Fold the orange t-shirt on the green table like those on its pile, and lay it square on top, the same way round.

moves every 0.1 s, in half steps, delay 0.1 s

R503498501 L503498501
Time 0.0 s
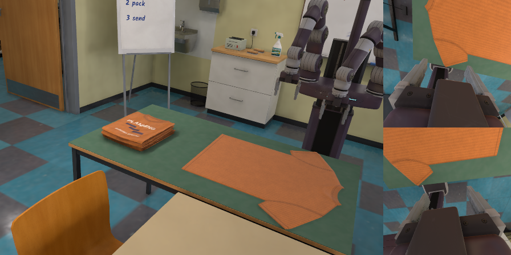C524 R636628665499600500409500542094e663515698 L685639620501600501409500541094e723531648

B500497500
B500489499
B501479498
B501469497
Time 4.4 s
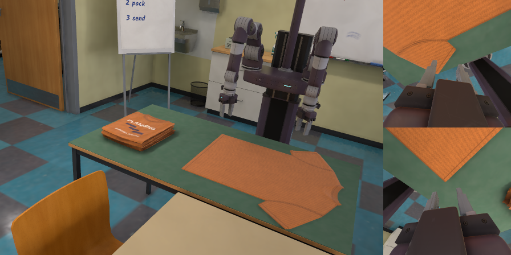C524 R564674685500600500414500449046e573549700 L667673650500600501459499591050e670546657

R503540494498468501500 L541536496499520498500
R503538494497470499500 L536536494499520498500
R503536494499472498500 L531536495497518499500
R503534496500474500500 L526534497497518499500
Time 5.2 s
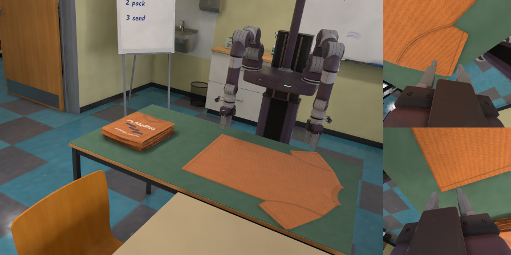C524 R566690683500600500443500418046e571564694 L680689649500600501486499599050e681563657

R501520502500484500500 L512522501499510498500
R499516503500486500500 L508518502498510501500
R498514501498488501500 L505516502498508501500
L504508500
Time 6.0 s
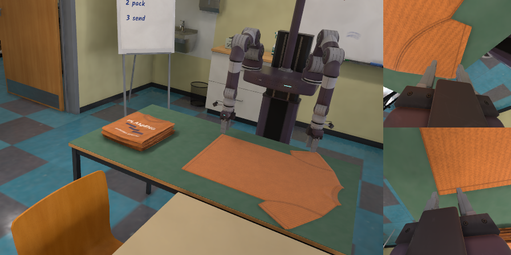C524 R566695683500600500454500411046e571568693 L682694649500600500494500600050e683568659

hold
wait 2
L499498503
R500498504 L500496504
hold
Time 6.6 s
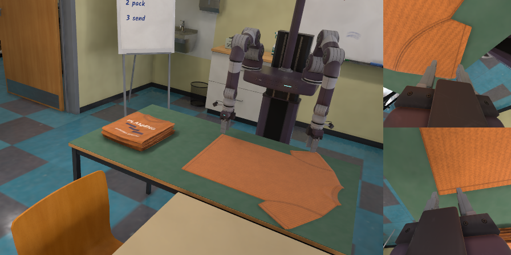C524 R566695683500600500453500412046e571568693 L682694649500600500494500600050e683568658

hold
hold
R500504500 L501506502
R500510500 L499512503
R500514500 L499516503
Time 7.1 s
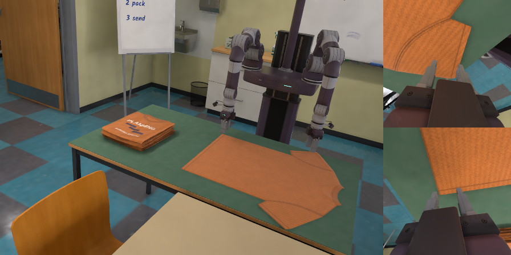C524 R566695683500600500453500412046e571569693 L682695650500600500494500600050e683568658

R500518500 L500518504
R501520502 L500520504
R500518500 L499520503
R501516502 L501516502
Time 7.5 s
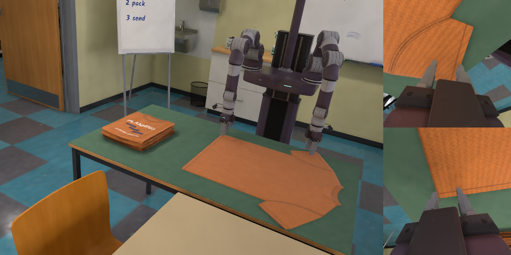C524 R566699682500600500453500412046e570573692 L682699650500600500494500600050e683573659

R501512502 L501512502498500501500
R500506500 L499506503
hold
L501498502
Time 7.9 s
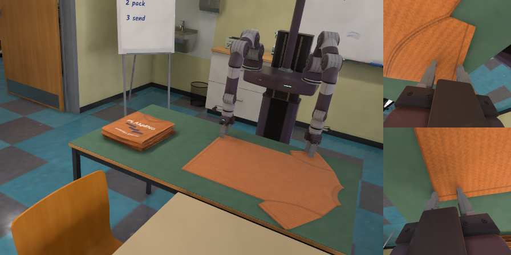C524 R566702682500600500453500412046e570576691 L682702650500600500494500600050e683576659

hold
hold
R501500502 L499500503
R501502502 L499502503
R499504503 L501504502
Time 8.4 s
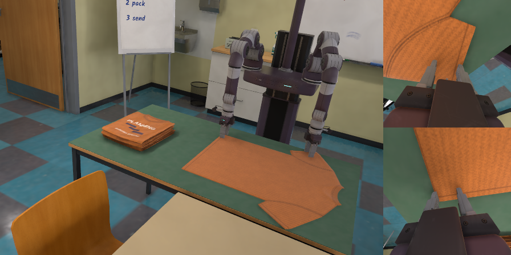C524 R566703682500600500453500412046e570576691 L682703650500600500494500600050e683576659

R499504503
R501504502 L501502502
R501504502 L499504503
hold
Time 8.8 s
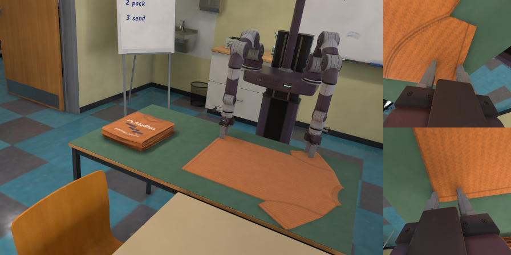C524 R566703682500600500453500412046e570577692 L682704650500600500494500600050e683577659

L501502502
L500504500
R501504502
L501502502
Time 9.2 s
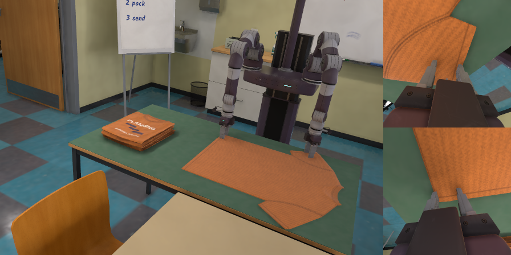C524 R566704682500600500453500412046e570577692 L682704650500600500494500600050e683577659

hold
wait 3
R499502503503500501490 L500502500500500500490
R497502499503500501490 L501502497500500500490
R498504496502500499490 L502502495499500498490
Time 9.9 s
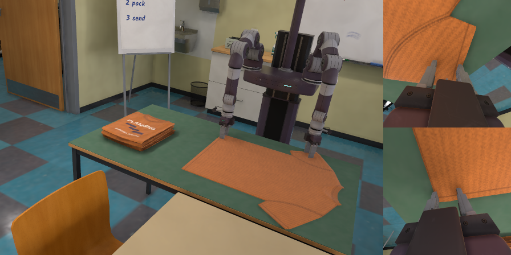C524 R565703682499600500453500412036e571577692 L682704650500600500494500600040e683577658

R498504496 L501502493497500499494
R498502496500500500495 L500502491498500501490
R497504495 L500502491
R497504495500500500493 L502502490500500500490
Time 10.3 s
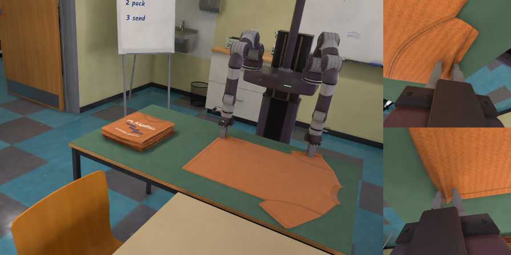C524 R565703681499600500453500412025e571578692 L682704649500600500494500600028e683577657

R497502495 L500502491500500500490
R497502495502500499493 L500502491498500501495
R496504493 L502502490
R497504495500500500496 L502502492499500498494
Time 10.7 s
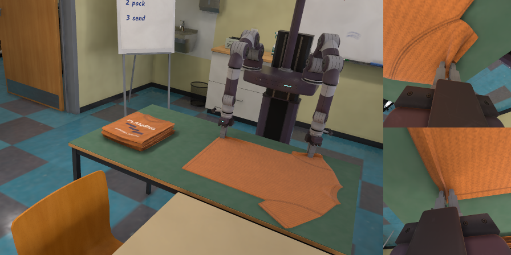C524 R564703679500600501453501412011e570578691 L682704647500600500494500600014e683577655

R498502496 L500502491
R497504495 L500502491
R498504496500500500495 L501502493
R499502498
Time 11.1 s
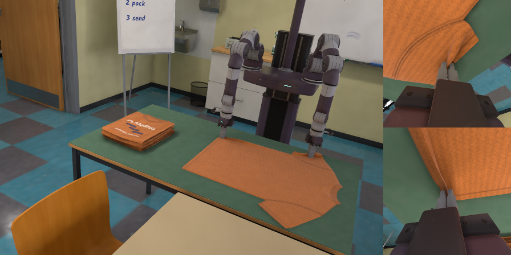C524 R563703678500600501453501412004e570578691 L682704645500600500494500600007e683577654

hold
hold
R500504500
L499504498
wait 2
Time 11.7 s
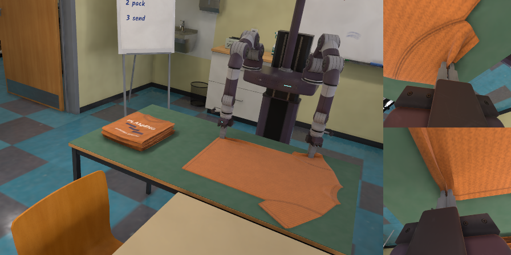C524 R563703678500600501453501412004e570578691 L682704645500600500494500600007e683577654

hold
hold
R499500498 L499496498500502500500
R499498498504500498500 L498488496502506499500
R499494498505500497500 L496480493504508498495
